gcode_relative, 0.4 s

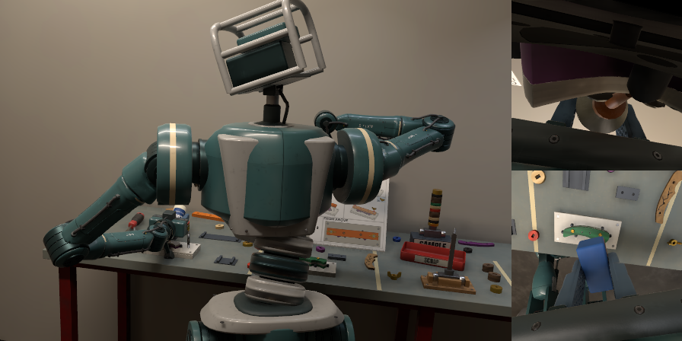R 295 -208 1026, 1 0 -100, 1 -100 0, 30. L 524 182 889, 93 -36 2, 36 93 3, 39. Base. Camera -1064 243 1388, 96 -18 -21, -18 -98 5

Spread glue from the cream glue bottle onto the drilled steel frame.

T1 G91 G1 X0.0 Y0.0 Z0.0 A0.0 B0.0 C0.0 S21.0
T2 G91 G1 X-1.4 Y0.1 Z7.0 A0.0 B0.0 C0.0 S32.6
M100 (base) -0.3 -0.2 0.0
